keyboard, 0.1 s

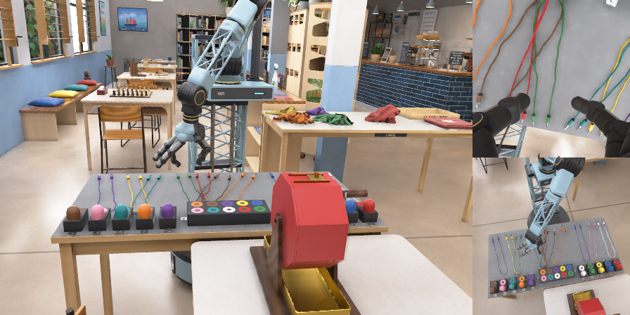R -171 476 1401, -6 99 14, -93 -1 -38, 63, tips 0 -44 171, 30 125 157, 0 42 173, -30 125 157. Base. Camera 614, 1 31 95, 100 -4 0

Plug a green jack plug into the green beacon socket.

> a1 f15 s2 k1 e1 x17 thumb 0 3 -1 middle 0 -3 -2
